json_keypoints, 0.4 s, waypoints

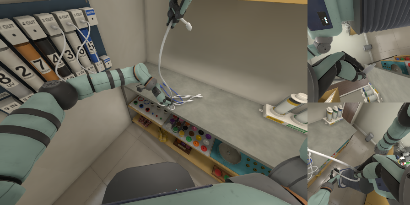R 380 -95 1431, 25 14 -96, -75 -60 -29, 0, tips 11 39 105, 14 45 106, 5 38 53. L 400 -141 1108, 6 -77 -64, 99 11 -5, 5, tips 12 -28 106, 18 -49 105, 3 -43 106. Base. Head -8 48. Camera 85 -11 1491, 64 -9 -76, -14 -99 0
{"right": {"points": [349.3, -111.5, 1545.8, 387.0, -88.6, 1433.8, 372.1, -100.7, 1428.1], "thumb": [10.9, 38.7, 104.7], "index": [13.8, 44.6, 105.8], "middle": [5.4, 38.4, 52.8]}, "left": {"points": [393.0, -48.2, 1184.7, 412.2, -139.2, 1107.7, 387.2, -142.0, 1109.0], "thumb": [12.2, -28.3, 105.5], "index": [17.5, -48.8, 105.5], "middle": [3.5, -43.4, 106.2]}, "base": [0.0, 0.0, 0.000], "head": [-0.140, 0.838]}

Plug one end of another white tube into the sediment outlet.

{"right": {"points": [349.1, -111.3, 1546.0, 386.9, -88.5, 1433.9, 372.0, -100.5, 1428.2], "thumb": [16.7, 68.2, 89.6], "index": [19.9, 15.2, 89.8], "middle": [5.4, 37.8, 52.7]}, "left": {"points": [393.0, -48.4, 1184.6, 409.6, -139.6, 1107.8, 389.8, -141.9, 1108.8], "thumb": [13.2, -41.5, 102.5], "index": [17.5, -43.0, 104.5], "middle": [3.4, -40.1, 104.4]}, "base": [0.0, 0.1, 0.000], "head": [-0.139, 0.837]}
